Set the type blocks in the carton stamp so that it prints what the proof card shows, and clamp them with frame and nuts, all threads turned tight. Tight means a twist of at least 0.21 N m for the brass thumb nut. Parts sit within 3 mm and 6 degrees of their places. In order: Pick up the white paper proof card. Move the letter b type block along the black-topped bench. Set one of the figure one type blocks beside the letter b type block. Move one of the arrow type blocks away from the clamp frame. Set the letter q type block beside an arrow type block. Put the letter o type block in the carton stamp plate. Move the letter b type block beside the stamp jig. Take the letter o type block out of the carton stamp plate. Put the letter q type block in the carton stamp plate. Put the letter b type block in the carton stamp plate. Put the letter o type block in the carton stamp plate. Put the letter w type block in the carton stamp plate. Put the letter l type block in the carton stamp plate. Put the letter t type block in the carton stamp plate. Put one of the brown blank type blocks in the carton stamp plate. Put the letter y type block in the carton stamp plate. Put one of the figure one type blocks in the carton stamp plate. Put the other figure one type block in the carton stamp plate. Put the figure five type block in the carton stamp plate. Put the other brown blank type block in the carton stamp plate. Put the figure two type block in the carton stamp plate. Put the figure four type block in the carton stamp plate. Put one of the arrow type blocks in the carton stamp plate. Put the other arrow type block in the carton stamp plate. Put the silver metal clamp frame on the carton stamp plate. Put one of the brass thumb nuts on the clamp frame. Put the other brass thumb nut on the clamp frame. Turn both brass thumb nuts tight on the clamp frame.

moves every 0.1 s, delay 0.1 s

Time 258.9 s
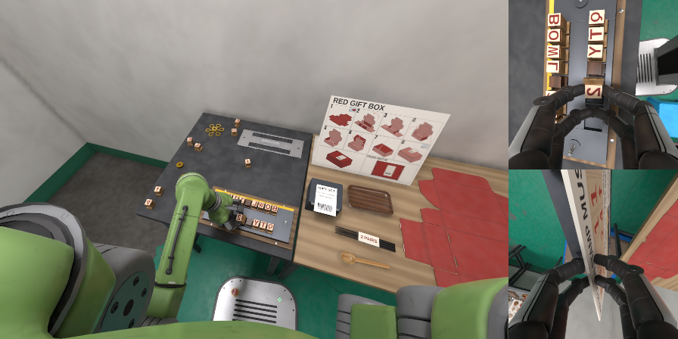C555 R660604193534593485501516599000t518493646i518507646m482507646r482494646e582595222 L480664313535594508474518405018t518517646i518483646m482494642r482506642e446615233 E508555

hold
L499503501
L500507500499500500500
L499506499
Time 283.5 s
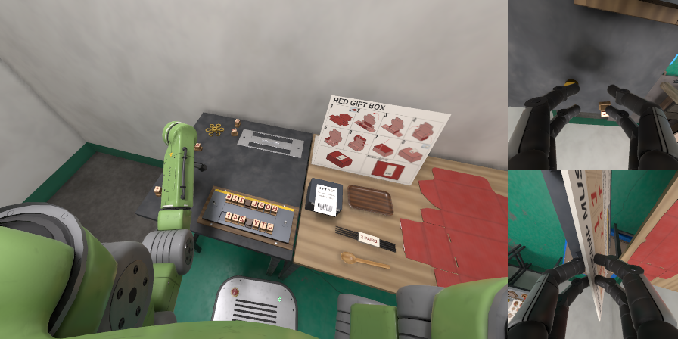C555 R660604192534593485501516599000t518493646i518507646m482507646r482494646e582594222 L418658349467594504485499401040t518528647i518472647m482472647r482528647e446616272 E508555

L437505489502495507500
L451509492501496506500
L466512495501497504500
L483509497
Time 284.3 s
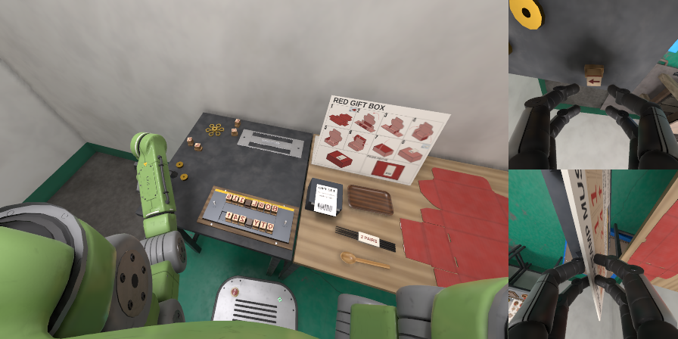C555 R660604193534593485501516599000t518493646i518507646m482507646r482494646e582594222 L395662346460592503492500400040t518528647i518472647m482472647r482528647e442620272 E508555

hold
L499509500t500497500i500503500m500503500r500497500
L499516500t500497499i500504499m500504499r500496499
L498515499t500492498i500511497m500510497r500490497
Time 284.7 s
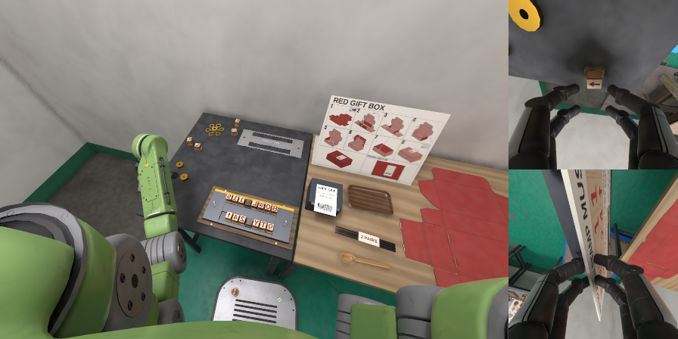C555 R660604193534593485501516599000t518493646i518507646m482507646r482494646e582594222 L395665346460591503492500400036t518526647i518474647m482474646r482526646e442621271 E508555

L499511499t500499500i500501500m500501500r500499500
L499506499t500495499i500507499m500507499r500493499
Lt500502501i500497502m500497502r500503502
Li500498501
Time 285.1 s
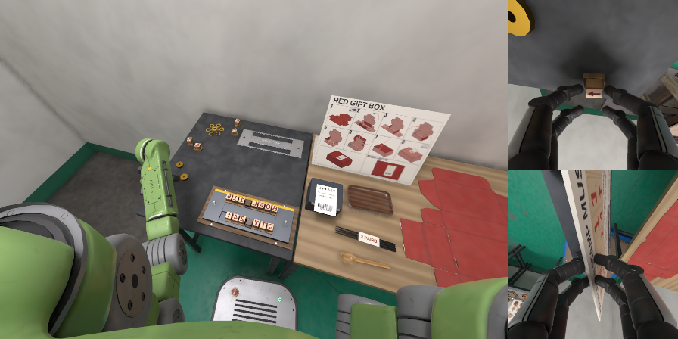C555 R660604193534593485501516599000t518493646i518507646m482507646r482494646e582594222 L395668346460591503492500400027t518522646i518479646m482479645r482521645e442622271 E508555

L499500500
L499500500500499500500t500498500i500503500m500502500r500498500
Lt500492500i500508500m500508500r500491500
Lt500498499i500503499m500503499r500497499
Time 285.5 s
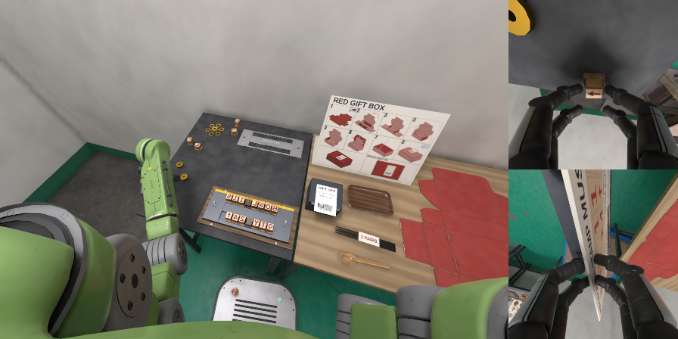C555 R660604193534593485501516599000t518493646i518507646m482507646r482494646e582594222 L395668346460591503493500400026t518521646i518479647m482479647r482521647e442622271 E508555

Lt500494498i500509497m500509497r500491497
Lt500501500i500501500m500503500r500497500
Lt500502501i500499501m500503501r500497501
Lm500501502r500499502
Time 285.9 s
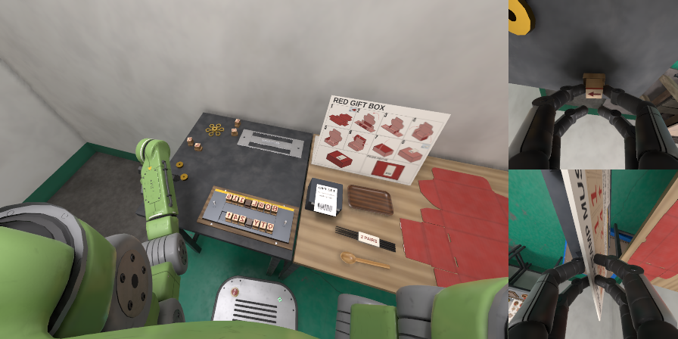C555 R660604193534593485501516599000t518493646i518507646m482507646r482494646e582594222 L395668346460591503493500400023t518520646i518481646m482485646r482515646e442622271 E508555

Lt500498499i500504499m500502499r500498499
Lt500491497i500512496m500510496r500490496
Lt500498500i500502500m500502500r500499500
Lt500498500i500503499m500502500r500498500
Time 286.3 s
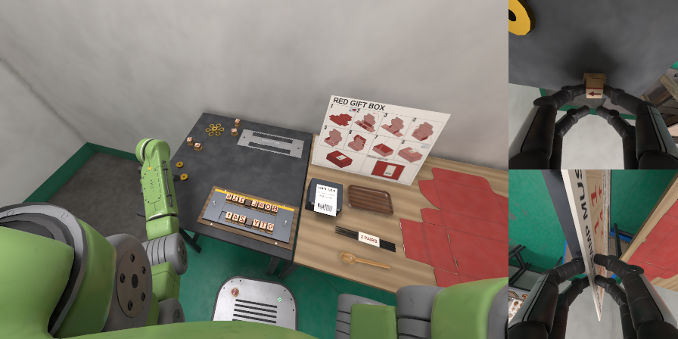C555 R660604193534593485501516599000t518493646i518507646m482507646r482494646e582594222 L395668346460591503493500400020t518519646i518483646m482490644r482509644e442622271 E508555

Lt500494498i500511496m500506498r500494498
Lt500488495i500519492m500515493r500485493
Lt500487495i500519492m500515493r500485493
L499499500t500486495i500519492m500512494r500488494
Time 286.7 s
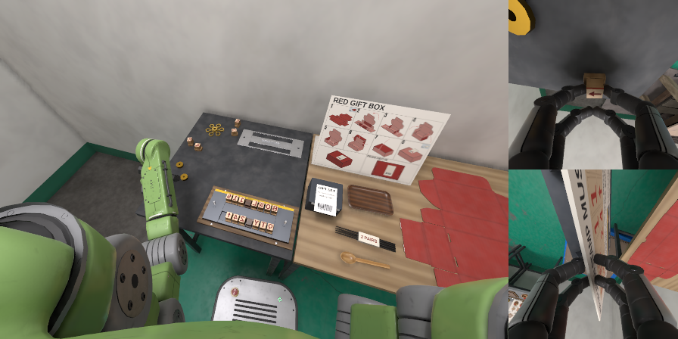C555 R660604193534593485501516599000t518493646i518507646m482507646r482494646e582594222 L395668346460591503493500400019t518519646i518484646m482494643r482506643e442622271 E508555

L499491500
L500480500
L510470502501501498500
L523466505501502496500
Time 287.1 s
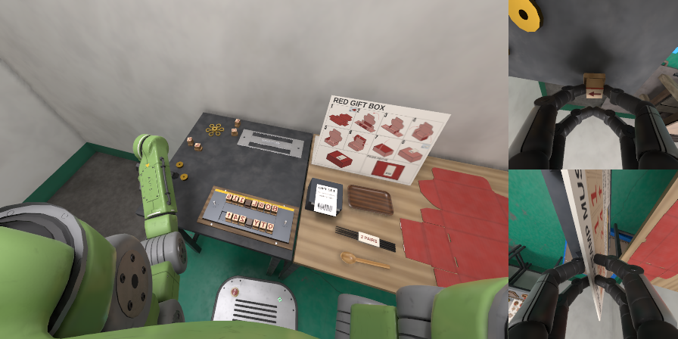C555 R660604192534593485501516599000t518493646i518507646m482507646r482494646e582594222 L396662346460592503492500400018t518519646i518484646m482494643r482506643e442620271 E508555

L541477510501504494500
L557491515502505492500
L564499516502505491500
L565500515502505490500
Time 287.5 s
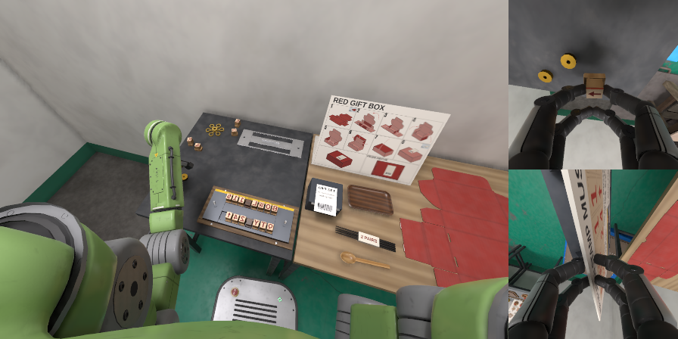C555 R660604193534593485501516599000t518493646i518507646m482507646r482494646e582594222 L421654352470595509485505401018t518519646i518484646m482494643r482506643e446614273 E508555

L564500511502505490500
L562500503503506490500
L550500477503505491500
L536500450503504492500
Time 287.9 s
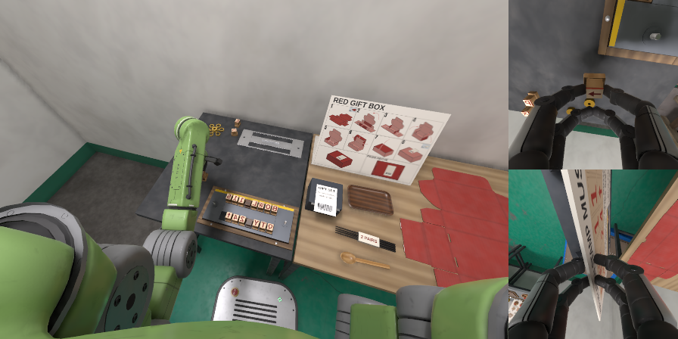C555 R660604192534593485501516599000t518493646i518507646m482507646r482494646e582594221 L445654353482597514479510403018t518518646i518484646m482494643r482506643e450612272 E508555

L527500437503504492500
L522501435502504493500
L518504445501503495500
L514508458500502496500
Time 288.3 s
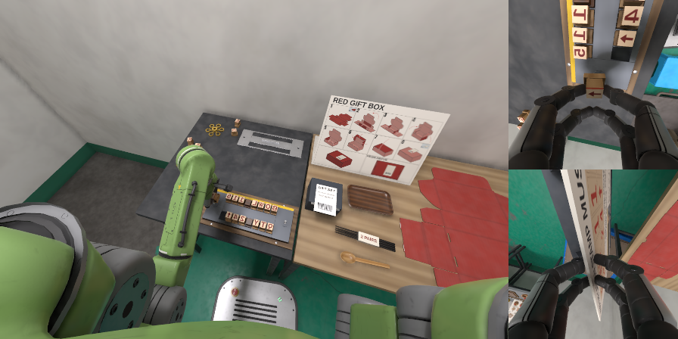C555 R660604193534593485501516599000t518493646i518507646m482507646r482494646e582594223 L458654326492598520474518405018t518519646i518484646m482494643r482506643e446612241 E508555

L509519476499501497500
L504526492
L501519499
hold
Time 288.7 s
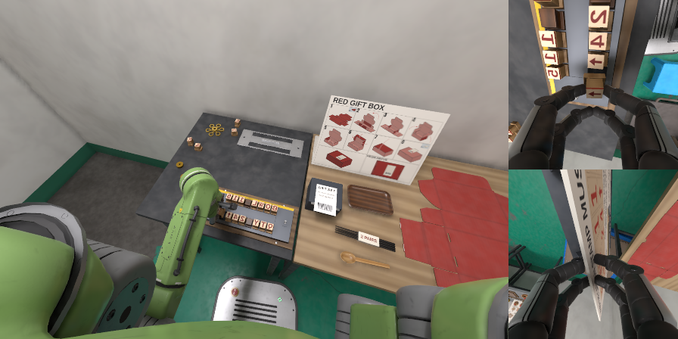C555 R660604193534593485501516599000t518493646i518507646m482507646r482494646e582594222 L460661319495598520474517405018t518519646i518484646m482494643r482506643e444614234 E508555

hold
hold
hold
hold
